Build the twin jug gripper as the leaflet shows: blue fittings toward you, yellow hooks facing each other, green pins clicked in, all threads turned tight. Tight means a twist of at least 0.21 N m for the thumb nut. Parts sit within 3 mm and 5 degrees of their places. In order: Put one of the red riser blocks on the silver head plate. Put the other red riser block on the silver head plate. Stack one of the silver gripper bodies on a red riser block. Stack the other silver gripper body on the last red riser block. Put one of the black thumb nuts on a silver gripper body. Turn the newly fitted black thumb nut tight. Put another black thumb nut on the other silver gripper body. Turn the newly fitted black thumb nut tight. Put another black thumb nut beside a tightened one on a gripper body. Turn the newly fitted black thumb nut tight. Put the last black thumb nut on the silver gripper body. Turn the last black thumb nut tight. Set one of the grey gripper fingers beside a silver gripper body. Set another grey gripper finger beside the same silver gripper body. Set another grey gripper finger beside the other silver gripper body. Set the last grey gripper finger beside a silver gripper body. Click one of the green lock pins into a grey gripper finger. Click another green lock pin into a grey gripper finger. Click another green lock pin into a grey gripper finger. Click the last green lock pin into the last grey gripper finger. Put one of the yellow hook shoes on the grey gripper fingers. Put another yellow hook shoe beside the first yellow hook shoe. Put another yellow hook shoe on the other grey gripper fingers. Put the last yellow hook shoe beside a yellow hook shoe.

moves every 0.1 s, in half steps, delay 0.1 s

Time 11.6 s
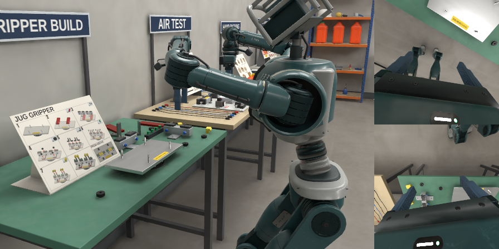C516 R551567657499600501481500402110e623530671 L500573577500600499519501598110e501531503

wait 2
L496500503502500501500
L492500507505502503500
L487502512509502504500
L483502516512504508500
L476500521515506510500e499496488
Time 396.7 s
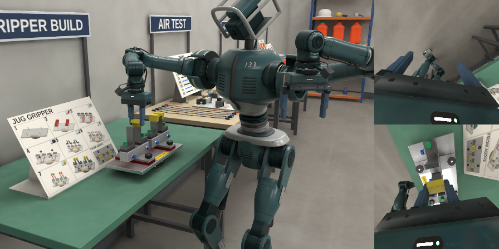C516 R455597598498600499409499542036e445539673 L590567512500600500401500489110e657531540

R500514500
R500510500
R500508500
hold
hold
R501508503500500500512
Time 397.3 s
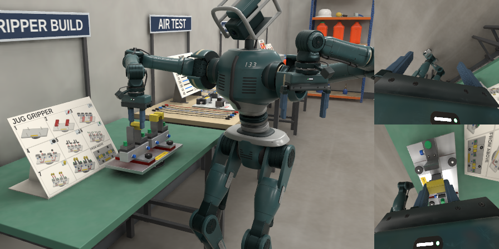C516 R455600597498600499409498542036e445540672 L590567512500600500401500489110e657531540

hold
R500504500
hold
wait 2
R500482500
R500462500
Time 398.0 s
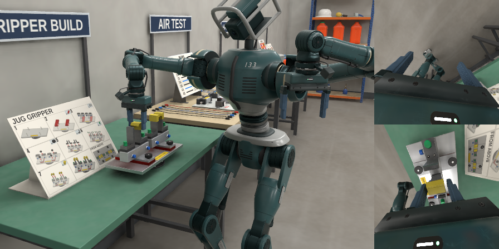C516 R455601598498600499409498542048e445541673 L590567512500600500401500489110e657531540

R500436500e505470503
R496420503500500500508
R484424519498500499500
R470444541496502500500
R453476563494504504500
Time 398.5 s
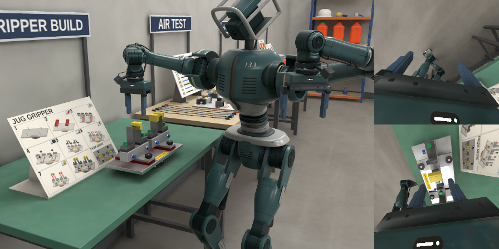C516 R454584599498600498409499542056e446535675 L590567512500600500401500489110e657531540

R443504579494506504500
R437520585494506504500
R437524585494506504500
R437524585491506504500
R438524583491506504500
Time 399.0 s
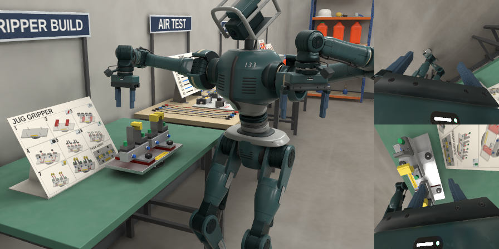C516 R439584619495600492411499546056e449542698 L590567512500600500401500489110e657531540

R438526583493506505500
R436528582494506504500
R436530582494506504500
R438530583493506505500
R438530583493506505500e542530546
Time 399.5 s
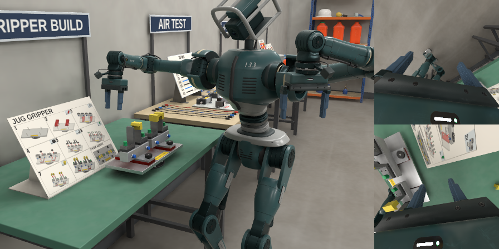C516 R422592642491599485414500551056e459552717 L590567512500600500401500489110e657531540

R438530583493506505500
R437532580493506505500
R438534583493506505500
R438534583493506505500
R438534583493506505500e519512516
